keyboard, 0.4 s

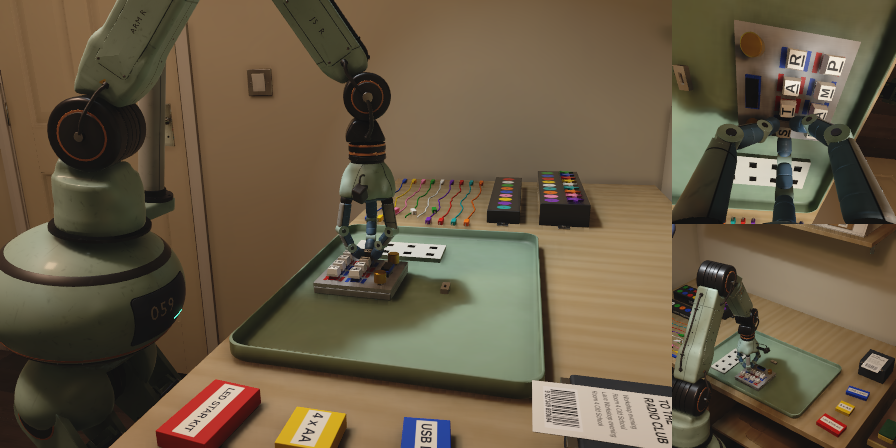R 45 300 909, 0 100 -1, -76 0 65, 14, tips 0 -14 146, 14 8 147, -13 8 146. Base. Camera 352, -1 27 96, 100 4 0

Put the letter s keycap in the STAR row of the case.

> f5 x14 thumb 0 -6 4 index 9 5 5 middle -9 4 5
